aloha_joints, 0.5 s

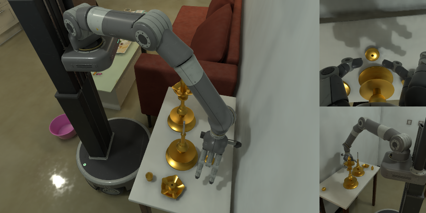R joints 33 73 6 68 -23 46 74, 634 -327 775, -1 -1 -100, -32 -95 1, 50, tips 0 -38 160, 30 125 157, 0 35 162, -30 125 157. Torso joints 873. Base. Camera 467 -830 1672, -8 66 -74, 100 8 -4
[0.578, 1.281, 0.110, 1.183, -0.395, 0.798, 1.284, 0.33, 0.000, -0.038, 0.160, 0.030, 0.125, 0.157, 0.000, 0.035, 0.162, -0.030, 0.125, 0.157, 0.873, 0.000, 0.000, 0.000]

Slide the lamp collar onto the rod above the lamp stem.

[0.585, 1.361, 0.125, 1.120, -0.421, 0.781, 1.303, 0.33, 0.000, -0.038, 0.160, 0.030, 0.125, 0.156, 0.000, 0.036, 0.162, -0.030, 0.124, 0.157, 0.874, 0.000, 0.000, 0.000]
